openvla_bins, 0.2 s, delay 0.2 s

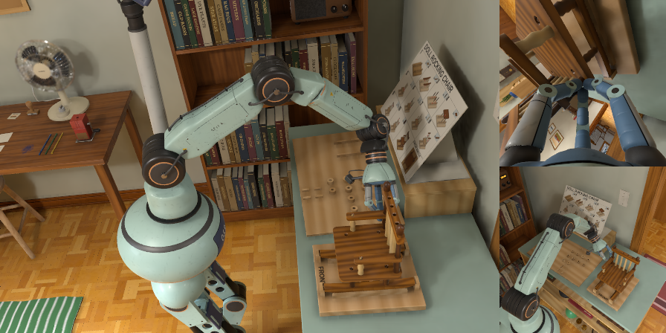R 376 139 1363, 9 99 -10, 92 -4 39, 3, tips 0 -10 147, 8 5 147, -8 5 146. Base. Camera 1165, -15 -76 -63

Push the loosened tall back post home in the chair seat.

128 128 128 128 128 128 7 128 128 128 128 128 128 127 128 128 128 128 128
